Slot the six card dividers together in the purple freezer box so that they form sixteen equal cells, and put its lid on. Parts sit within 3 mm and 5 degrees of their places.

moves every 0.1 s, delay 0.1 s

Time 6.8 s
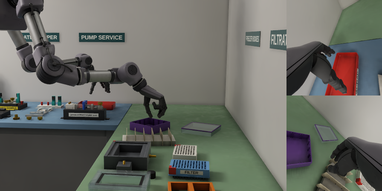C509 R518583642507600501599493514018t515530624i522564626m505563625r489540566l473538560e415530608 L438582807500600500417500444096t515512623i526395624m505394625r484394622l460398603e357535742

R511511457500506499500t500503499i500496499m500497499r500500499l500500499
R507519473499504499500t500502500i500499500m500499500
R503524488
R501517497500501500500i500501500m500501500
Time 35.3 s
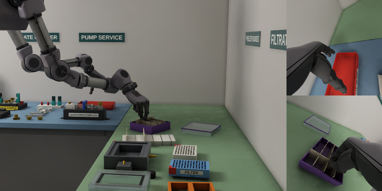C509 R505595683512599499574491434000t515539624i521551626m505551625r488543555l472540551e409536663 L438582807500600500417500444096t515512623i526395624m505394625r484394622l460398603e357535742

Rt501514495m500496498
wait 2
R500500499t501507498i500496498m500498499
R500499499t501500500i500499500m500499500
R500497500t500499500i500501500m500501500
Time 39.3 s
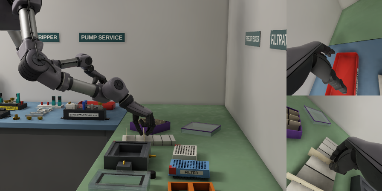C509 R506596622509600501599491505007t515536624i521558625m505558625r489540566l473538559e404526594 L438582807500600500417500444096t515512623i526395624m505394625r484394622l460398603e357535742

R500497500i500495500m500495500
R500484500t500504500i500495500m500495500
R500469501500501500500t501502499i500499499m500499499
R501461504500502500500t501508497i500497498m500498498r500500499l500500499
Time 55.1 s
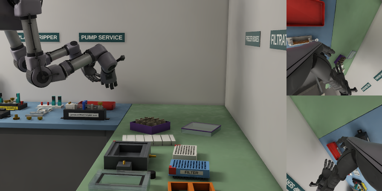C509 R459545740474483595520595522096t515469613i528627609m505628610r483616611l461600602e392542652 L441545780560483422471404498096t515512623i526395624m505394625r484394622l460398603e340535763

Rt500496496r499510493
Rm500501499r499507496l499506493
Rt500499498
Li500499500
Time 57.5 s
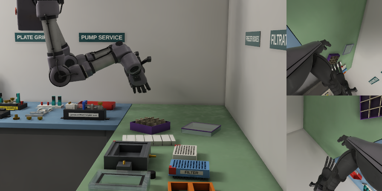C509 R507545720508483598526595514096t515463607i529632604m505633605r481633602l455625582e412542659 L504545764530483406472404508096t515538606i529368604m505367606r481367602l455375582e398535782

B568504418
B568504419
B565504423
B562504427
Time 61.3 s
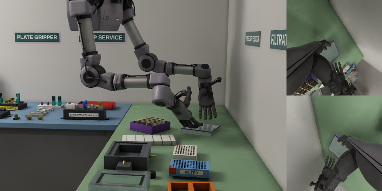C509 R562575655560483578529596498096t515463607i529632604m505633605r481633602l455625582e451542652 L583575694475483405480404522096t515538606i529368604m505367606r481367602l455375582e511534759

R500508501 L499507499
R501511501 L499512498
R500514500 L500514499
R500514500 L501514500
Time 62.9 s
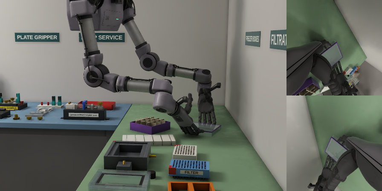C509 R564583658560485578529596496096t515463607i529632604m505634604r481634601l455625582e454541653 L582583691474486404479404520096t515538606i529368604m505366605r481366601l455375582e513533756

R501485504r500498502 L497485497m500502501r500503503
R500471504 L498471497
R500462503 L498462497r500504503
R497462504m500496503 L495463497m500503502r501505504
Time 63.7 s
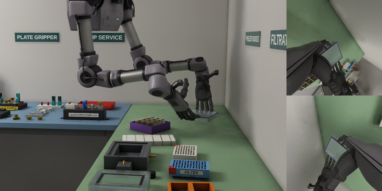C509 R557566659562486577528596495096t515463607i529632604m505635605r481634601l455625582e444542659 L576566692472486405480404520096t515538606i529368604m505366605r481366601l455375582e503538759

R445499512503506498500 L449499500497506502500
R445498512503506498500 L449499500496507501500
R445498512503506498500r500497502 L448499500496507501500
R445499512503506498500m500495503 L448499500497507502500r501506504
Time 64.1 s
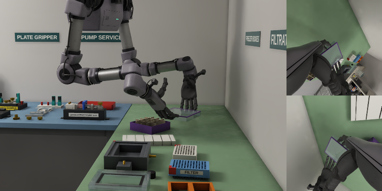C509 R534566662569486571527596492096t515463607i529632604m505634605r481633602l455625582e419539667 L556566693464486408482404521096t515538606i529368604m505367605r481366601l455375582e487541762

R445499512503506498500 L448499500497507502500
R446498511503506498500 L449499499497507502500r501506505
R453498510503505498500 L454499499497506502500
R463498509503504497500 L464499499497505502500m500500501
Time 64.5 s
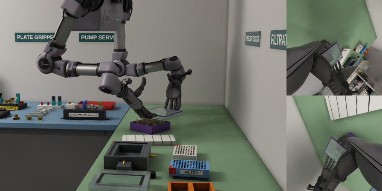C509 R510566666575487564526596489096t515463607i529632604m505634605r481633602l455625582e395527674 L535566694456487411483404523096t515538606i529368604m505368605r481367601l455375582e470542763

R481498507 L479499498
R494499504
R503498502r500498502 Lr501507505
hold
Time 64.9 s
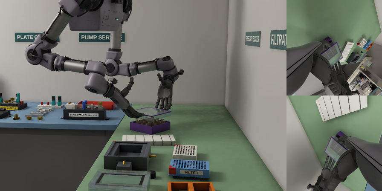C509 R500566667578486562527596488096t515463607i529632604m505634605r481633602l455625582e385519675 L525566695452487413484404524096t515538606i529368604m505367605r481366601l455375582e463542762

L497499497497500503500
Rm500495504 L497500497
R503501503502500498500 L497502497496500502500r501508505
R503503503501500497500 L497505497
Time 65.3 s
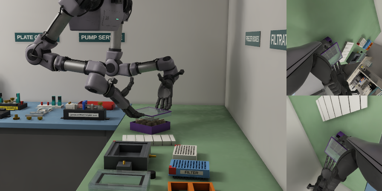C509 R500566667577486562526596488096t515463607i529632604m505634605r481633602l455625582e385519675 L525566695452486413484404524096t515538606i529368604m505367606r481366601l455375582e463542762

R502505503m500494504 L497508497496500502500
R503507503 L497508497
R503508502 L497509497r501507506
R503507503 L497508497
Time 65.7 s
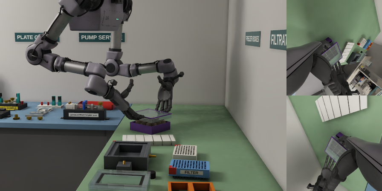C509 R499569667577487562527595487096t515463607i529632604m505634605r481633602l455625582e386520675 L525569695452485414484405525096t515538606i529368604m505367606r481367601l455375582e463542763

R503507503 L497507496
R503506503m500494504 L497506497r501508506
R504505503 L497506497
R503506503 L497507496m500501500
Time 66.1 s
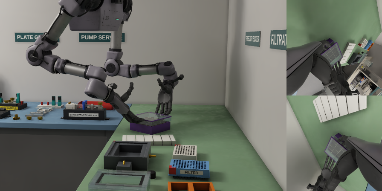C509 R499572667577486562527595487096t515463607i529632604m505634605r481633602l455625582e386521674 L525572695452485414484405525096t515538606i529368604m505367606r481366601l455375582e464542762

R503506502r500499501 L498507496r501509506
R503506502m500493504 L498507496
R504503503
Lm500499500
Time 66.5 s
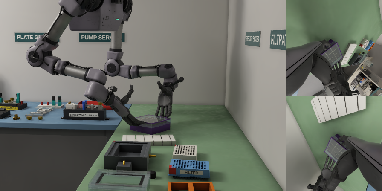C509 R499575667577486562527595487096t515463607i529632604m505633605r481633602l455625582e387522673 L525576695452485414484405525096t515538606i529368604m505367605r481366601l455375582e465542762

R503499503 L497499497
hold
hold
hold
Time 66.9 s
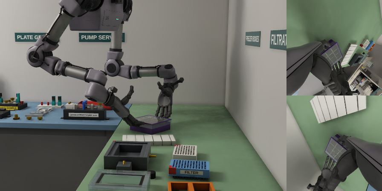C509 R500576667577487562527595487096t515463607i529632604m505633605r481633602l455625582e387522673 L525576695452485414484405525096t515538606i529368604m505366605r481367602l455375582e465542762

R499498498 L502499501
R494497494 L506498506
R493491492m500497502 L507491508
R493481492501500499500m500504498r500501499 L507481508r500496497
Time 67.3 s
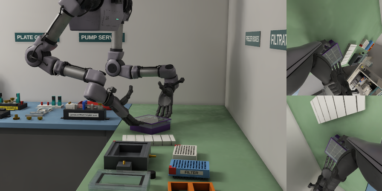C509 R498575666577485562528595488096t515463607i529632604m505628608r481632603l455625582e386521669 L527575696452484414485405527096t515538606i529368604m505366605r482374606l455375582e466542764

R492466492m500505497 L507466509r499493495
R493455492m500505497 L507455508
R494456493 L507456507r500496498
R496467495 L505467505
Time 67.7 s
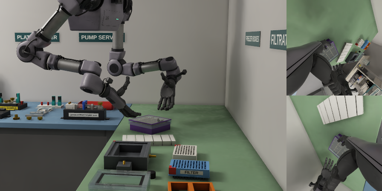C509 R495562663577484562528595489096t515463607i529632604m505632606r481633602l455625582e378515664 L530562700452483414485405527096t515538606i529368604m505366605r481369603l455375582e468542771

R498481497 L503481503
R499493499 L501494501
hold
hold
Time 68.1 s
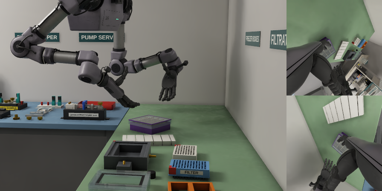C509 R494553661577484562529595489096t515463607i529632604m505633605r481633602l455625582e374511660 L531553701452482414486405527096t515538606i529368604m505366605r481367602l455375582e470541775

hold
hold
hold
hold
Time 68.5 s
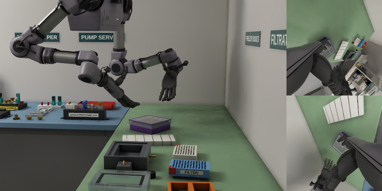C509 R494553661577484561529595489096t515463607i529632604m505633605r481633602l455625582e374511660 L531553701452482414486405528096t515538606i529368604m505366605r481367602l455375582e470541775

hold
hold
hold
hold
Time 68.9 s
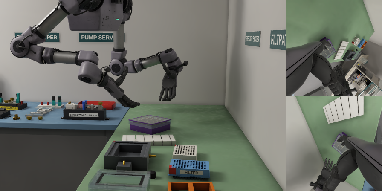C509 R494553661577484561529595489096t515463607i529632604m505633605r481633602l455625582e374511660 L531553701452482414486405528096t515538606i529368604m505366605r481367602l455375582e470541775

done
